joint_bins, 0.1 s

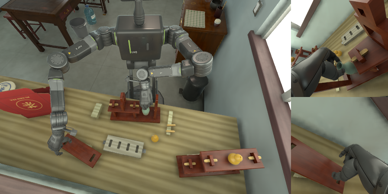R joints 98 45 -120 59 -105 45 -123, 653 -447 93, 0 0 -100, 88 -48 0, 38, tips 15 10 125, 15 83 125, 7 43 74, -10 40 66, -21 39 59. L joints 104 19 -106 119 57 -87 96, 419 29 151, 1 17 -98, -100 8 0, 7, tips 17 -32 124, 16 -63 125, 7 -45 63, -10 -43 56, -22 -42 51. Torso joints 293. Base. Camera 827 25 947, -51 0 -86, 2 100 -1

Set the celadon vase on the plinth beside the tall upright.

128 128 128 128 128 128 128 102 128 128 128 128 128 128 128 128 128 128 128 128 128 128 128 126 128 127 127 126 129 129 0 128 128 128 128 128 128 128 128 128 128 128 128 128 128 128 128 128 128 128
